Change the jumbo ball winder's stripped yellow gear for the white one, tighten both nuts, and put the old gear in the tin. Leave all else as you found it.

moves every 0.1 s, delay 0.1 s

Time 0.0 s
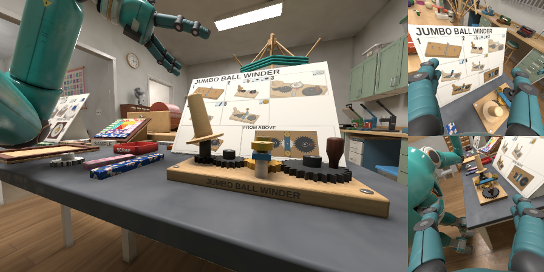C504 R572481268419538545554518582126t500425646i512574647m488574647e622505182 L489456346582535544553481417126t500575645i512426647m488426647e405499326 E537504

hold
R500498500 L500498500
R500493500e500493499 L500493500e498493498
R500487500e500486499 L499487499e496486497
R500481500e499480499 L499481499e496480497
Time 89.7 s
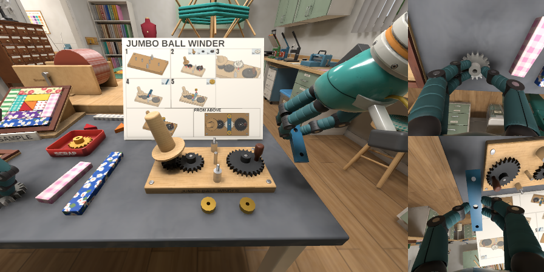C532 R542531307492582556400491498017t500482646i512516647m488516646e618480255 L401556290500600499600500501015t500517646i512484647m488485647e362466235 E500532

Lt500494497i500505498m500504498
Lt500489495i500508496m500508496
L500497500t500487494i500510496m500510496
L501493500
L503487501t500488495m500509497
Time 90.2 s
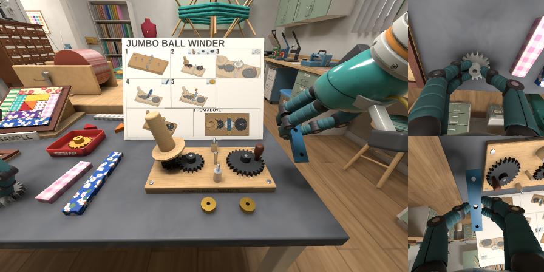C532 R542531307492582556400491498017t500482646i512516647m488516646e618480255 L401555290500600499600500501013t500515645i512485646m488486646e362466235 E500532

L507483502501500499500
L514477504503500499500
L522473505504499499500
L531470509507499499500
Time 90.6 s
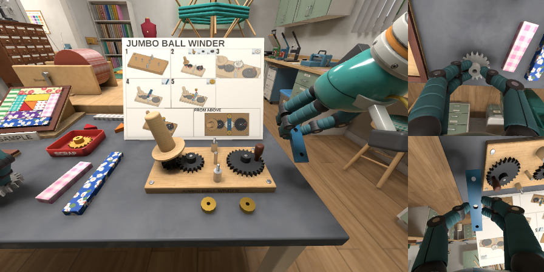C532 R542531307492582556400491498017t500482646i512516647m488516646e618480255 L405548291501600501600499501012t500515645i512485646m488486646e362463235 E500532

L536469512510499498500
L539469514512499498500e505494512
L540470515513498498500
L541471516513498497500
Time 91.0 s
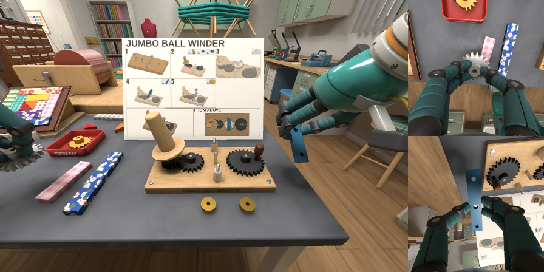C532 R542531307492582556400492498017t500482646i512516647m488516646e618480255 L419535296503599515600497503012t500515645i512485646m488486646e363461238 E500532

L542473516512499497500
L543474516510499498500
L543475516508499498500
L544476514505499498500
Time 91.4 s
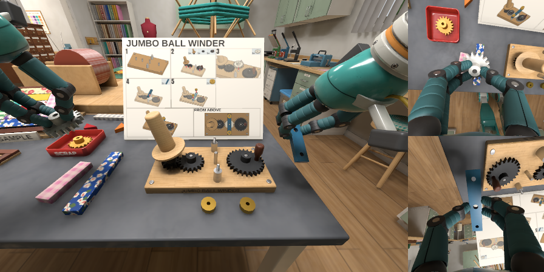C532 R542531307492582556400492498017t500482646i512516647m488516646e618480255 L438523303505595532600493504012t500515645i512485646m488486646e369462249 E500532

L546478513502499499500e533499539
L548479511501499499500
L549481509500499499500
L550484505499498500500
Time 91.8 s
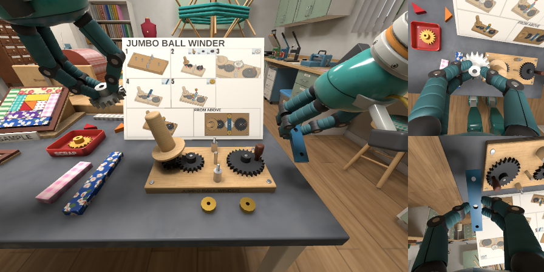C532 R542531307492582556400492499017t500482646i512516647m488516646e618480255 L457513309507593537599491506012t500515645i512485646m488486646e383462265 E500532

L550488503497498500500
L553493502494499500500
L553500501491499501500
L550511499488499502500
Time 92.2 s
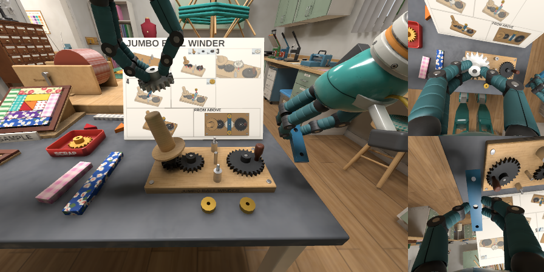C532 R542531307492582556400492499017t500482646i512516647m488516646e618480255 L480508311506595532599491508012t500515645i512485646m488486646e403462279 E500532

L545522498486499502500
L536534498486498502500
L527542498487498501500
L517546498489499501500
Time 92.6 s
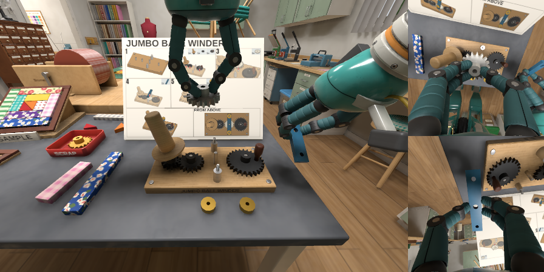C532 R542531307492582556400492499017t500482646i512516647m488516646e618480255 L499517309502599512599497512012t500515645i512485646m488486646e425466285 E500532

L509543498493499501500
L504534499496499500500
L502525499
L500517500
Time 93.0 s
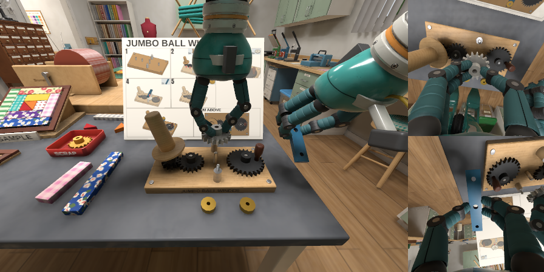C532 R542531307492582556400492498017t500482646i512516647m488516646e618480255 L504535308500600500599500514012t500515645i512485646m488486646e433476285 E500532

L500512500
L500506500
hold
hold
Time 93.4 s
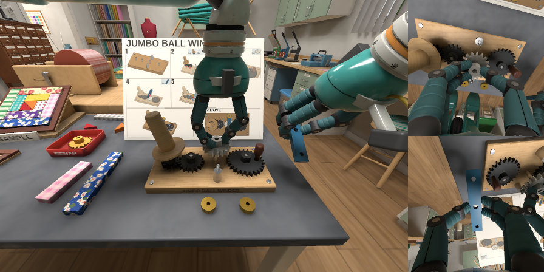C532 R542531307492582556400491498017t500482646i512516647m488516646e618480255 L504540308500600500599500514012t500515645i512485646m488486646e433479285 E500532

L500500500
L500502500499501500500
L500505500499502500500
Rt500514495m500493498 L500506500
L500505500
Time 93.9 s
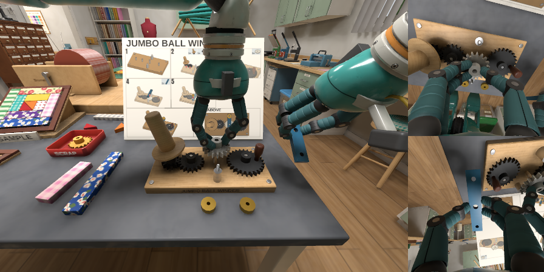C532 R542531307492582556400491498017t500482646i512516647m488516646e618480255 L504541308500600499599500513012t500515645i512485646m488486646e433479285 E500532

L501505500
L501505500
L500505500i500511496
L500505501
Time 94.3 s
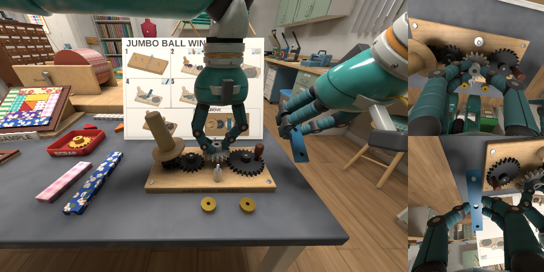C532 R542531307492582556400491498017t500483646i512516647m488517646e618480255 L504544308500600499599500512012t500515645i512485646m488486646e433481285 E500532

L500505501
L500505500
L500506500
L500506500
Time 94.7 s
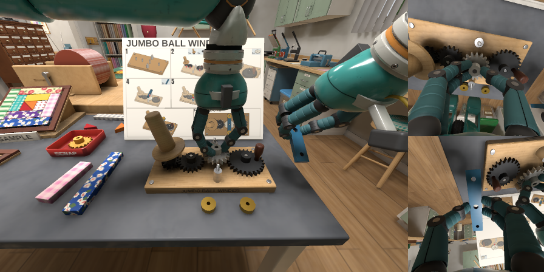C532 R542531307492582556400491498017t500483646i512516647m488517646e618480255 L504546308500600499599500512012t500515645i512485646m488486646e433482284 E500532

L500505500
L500505500
L500505500
L500505500
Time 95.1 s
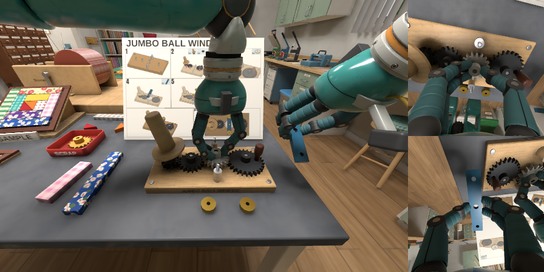C532 R542531307492582556400491498017t500483646i512516647m488517646e618480255 L504548308500600499599500512012t500515645i512485646m488486646e433483284 E500532

L500505500
L500505500t500490497i500509497m500507498
L500503500t500496499i500504499m500503499
Lt500501500i500499500m500499500
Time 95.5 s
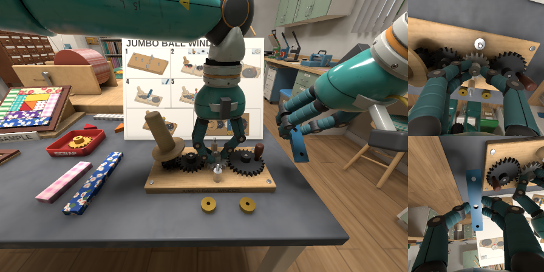C532 R542531307492582556400491498017t500483646i512516647m488517646e618480255 L504550308500600499599500512012t500515645i512485646m488486646e434484284 E500532

Lt500502500i500498500m500498500
Lt500503500i500497500m500497500
Lt500503500i500496500m500496500
Lt500506500i500494500m500493500
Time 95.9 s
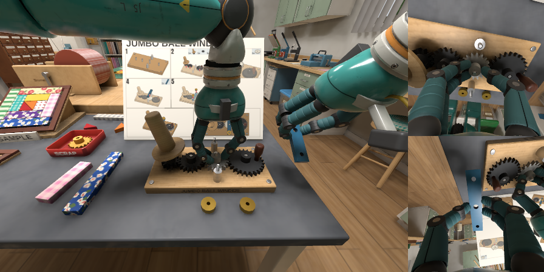C532 R542531307492582556400491498017t500483646i512516647m488517646e618480255 L504551308500600499599500512018t500518646i512483647m488484646e434484284 E500532

hold
Lt500504500i500496500
Lm500498500
L500496500
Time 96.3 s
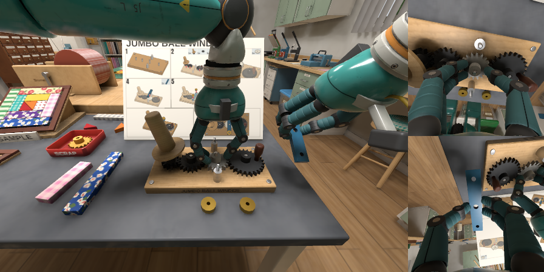C532 R542531307492582556400491498017t500483646i512516647m488517646e618480255 L504551308500600499599500512029t500524646i512477647m488478646e434484284 E500532

L500492500t500501500
L500486500
L500480500
L498470500501500501500
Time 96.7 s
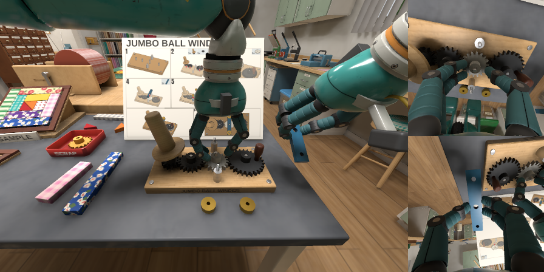C532 R542531307492582556400491498017t500483646i512516647m488517646e618480255 L504547308500600499599500512031t500525646i512476647m488477646e433482284 E500532

L495461500502500501500
L489454500505500500500
L482453500508500500500
L473457500511500500500
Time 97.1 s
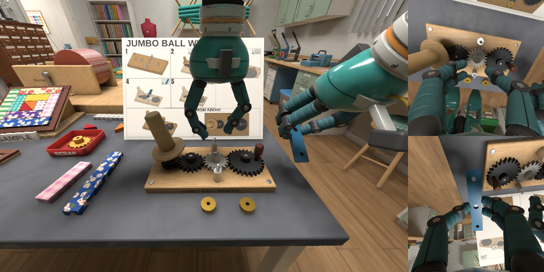C532 R542531307492582556400491498017t500483646i512516647m488517646e618480255 L502532308500600503599500512031t500525646i512476647m488477646e430474285 E500532

L465462500512500500500
R496500500 L458469501514500501500
R490500501499500500500 L453476501515500501500
R483501502496500499500 L450484502515500500500
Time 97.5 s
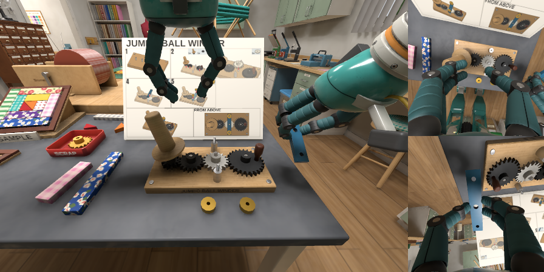C532 R541531307492582556400491498017t500483646i512516647m488517646e617480255 L487515309500598522599498512031t500525646i512476647m488477646e414463283 E500532

R477501503493500499500 L448489502515500500500
R473502503489500498500 L447495502514500501500
R470503504486500497500 L447499502513500501500
R470503504483500497500 L448502502512500500500
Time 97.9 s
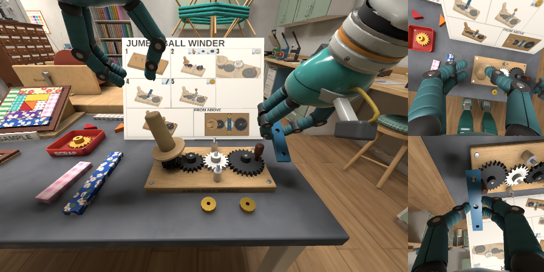C532 R532532308493588548400493499017t500483646i512516647m488517646e609482264 L465509311500590543599495511031t500525646i512476647m488477646e392460272 E500532

R472502504482500497500 L449504502510500500500
R474502504483500497500 L456505502506500500500
R473504503483500497500 L465505502503500500500
R471506503484500497500 L476505502502500500500
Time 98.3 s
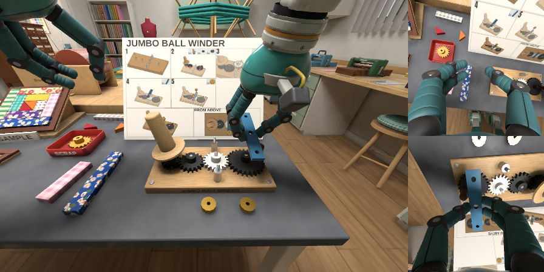C532 R520533309497597524400497501017t500483646i512516647m488517646e593482275 L444510312500583556599494510032t500525646i512476647m488477646e373459255 E500532

R469507504485500498500 L483504501
R474509503490500499500 L491502501
R481510502495500499500
R490511501 L500500500
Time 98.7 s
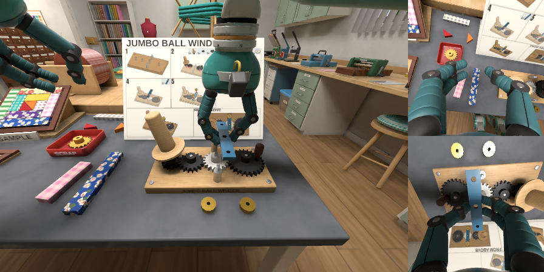C532 R507536310500600503400500501017t500483646i512516647m488517646e576483281 L436512312500582557599493510032t500525646i512476647m488477646e368458247 E500532

R496509500
R500506500
hold
hold
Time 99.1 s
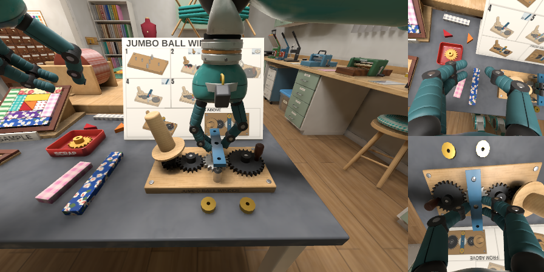C532 R505540310500600501400500501017t500483646i512516647m488517646e573485281 L436512313500582557599493510032t500525646i512476647m488477646e368458247 E500532

hold
R500501500
R500503500499501500500
R500504500
R500505500500501500500
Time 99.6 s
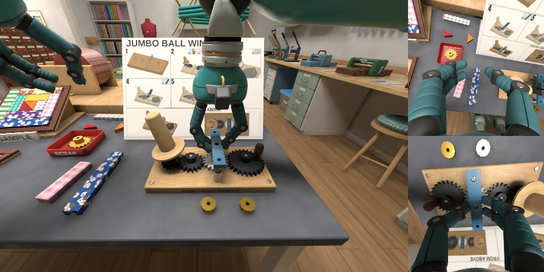C532 R505541310500600501400500502017t500483646i512516647m488517646e573486281 L436512313500582557599493510032t500525646i512476647m488477646e368458247 E500532

R499505500
R499505500
R500505500
R500505500
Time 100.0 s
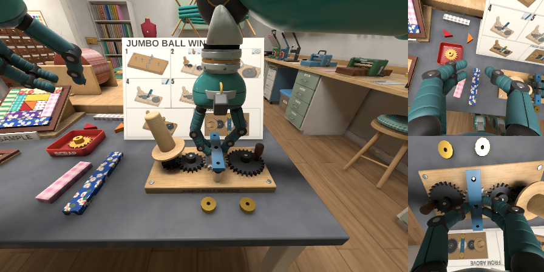C532 R505543310500600501400500503017t500483646i512516647m488517646e573487281 L436512313500582557599493510032t500525646i512476647m488477646e368458247 E500532

R500505500
R500505500
R500505500t500508497i500492497m500495498
R500502500t500501500i500499500m500499500
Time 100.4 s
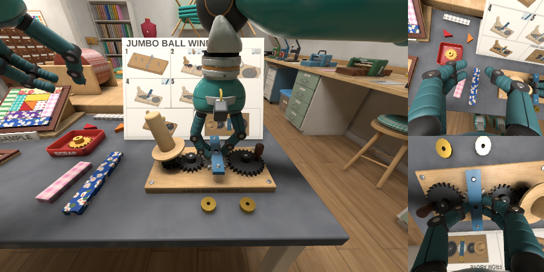C532 R505545310500600501400500503017t500483646i512516647m488517646e573488281 L436512313500582557599493510032t500525646i512476647m488477646e368458247 E500532

Rt500499500i500501500m500501500
Rt500498500i500503500m500503500
Rt500497500i500504500m500504500
Rt500494500i500506500m500506500
Rm500504500
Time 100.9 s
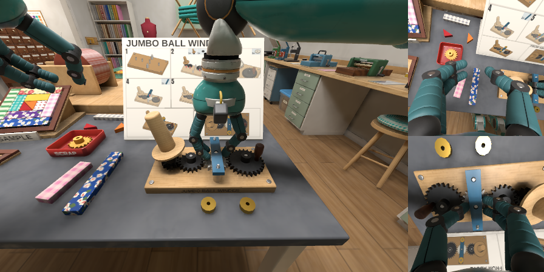C532 R505546310500600501400500503024t500479646i512520647m488521646e573488280 L436512313500582557599493510032t500525646i512476647m488477646e368458247 E500532

Rm500502500
Rt500499499
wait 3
R500498500
R500495500
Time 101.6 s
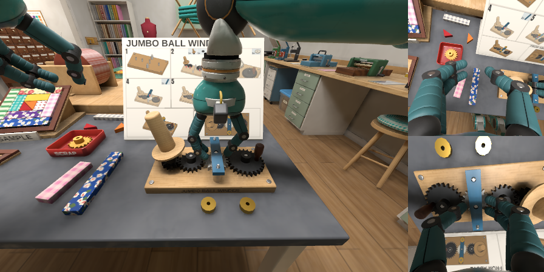C532 R505546310500600501400500503032t500475645i512524647m488524647e573488280 L436512313500582557599493510032t500525646i512476647m488477646e368458247 E500532

R500492500
R500490499
R504488493
R508486485
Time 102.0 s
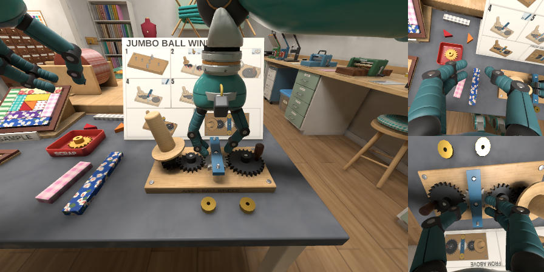C532 R505543310500600501400500503032t500475645i512524647m488524647e573487281 L436512313500582557599493510032t500525646i512476647m488477646e368458247 E500532

R514486474e521493496
R519489464500499500500e527495493
R522499458
R521510460499499500500
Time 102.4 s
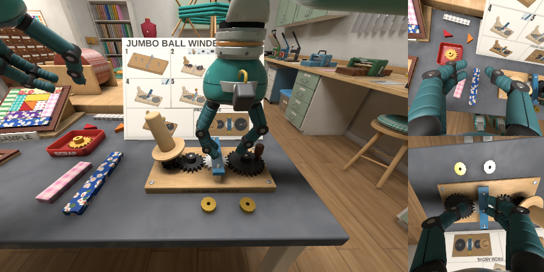C532 R510537299500600502400500502032t500475645i512524647m488524647e581485279 L436512313500582557599493510032t500525646i512476647m488477646e368458247 E500532

R515518471
R509523483
R504521492
R501516497
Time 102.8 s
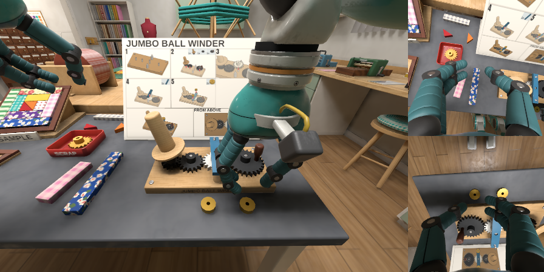C532 R517544287500600501400500501032t500475645i512524647m488524647e590489274 L436512313500582557599493510032t500525646i512476647m488477646e368458247 E500532

R500508500
hold
hold
hold
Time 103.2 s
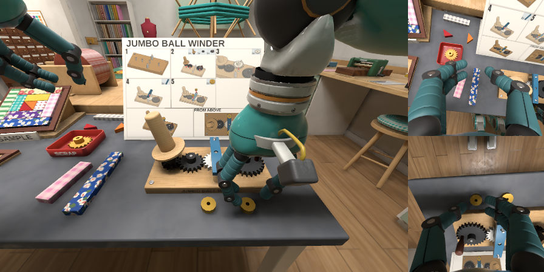C532 R517549286501600501400501501032t500475645i512524647m488524647e590492273 L436512313500582557599493510032t500525646i512476647m488477646e368458247 E500532

R500506500
R501513500500500501500
R501515500
R501513501t500503500i500495499m500496500
